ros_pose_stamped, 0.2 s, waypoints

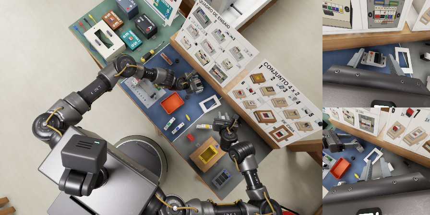R 562 -284 1061, 64 30 -71, 42 -91 0, 24. L 686 -82 951, 61 -43 -67, -58 -82 0, 66. Base. Camera 218 -131 2184, 17 12 -98, 55 -83 0
right_pose: {position: {x: 0.5623, y: -0.2838, z: 1.0612}, orientation: {x: -0.902, y: -0.202, z: -0.373, w: 0.081}}
right_gripper: {position: 0.0239}
left_pose: {position: {x: 0.6855, y: -0.0822, z: 0.9506}, orientation: {x: 0.870, y: -0.278, z: 0.387, w: 0.124}}
left_gripper: {position: 0.0665}
base: {forward: 0.0000, left: 0.0000, turn_left: 0.000}

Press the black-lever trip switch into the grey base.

right_pose: {position: {x: 0.5624, y: -0.2836, z: 1.0612}, orientation: {x: -0.902, y: -0.202, z: -0.373, w: 0.081}}
left_pose: {position: {x: 0.6915, y: -0.0857, z: 0.9313}, orientation: {x: 0.870, y: -0.278, z: 0.388, w: 0.123}}
